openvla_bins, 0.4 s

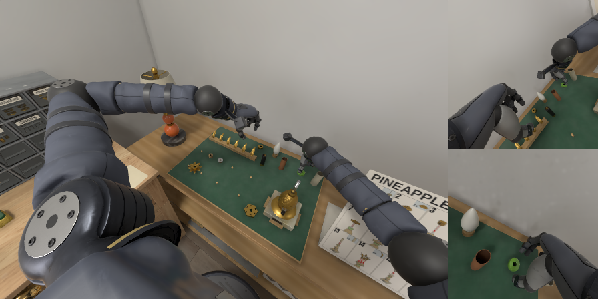R 352 75 699, -1 71 70, 72 -49 50, 47, tips 15 16 124, 24 78 126, 6 78 126, -10 40 66, -22 39 60. L 91 -63 568, 21 58 79, -79 58 -21, 25, tips 15 -19 124, 15 -75 125, 6 -43 74, -10 -40 66, -21 -39 59. Base. Camera 613, 0 -70 -71

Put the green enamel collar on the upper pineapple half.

128 133 134 128 128 128 124 128 128 128 128 128 128 128 128 128 128 128 128 128 128 128 128 128 128 128 128 128 67 128 128 128 128 128 128 128 128 128 128 128 128 128 128 128 128 128 128
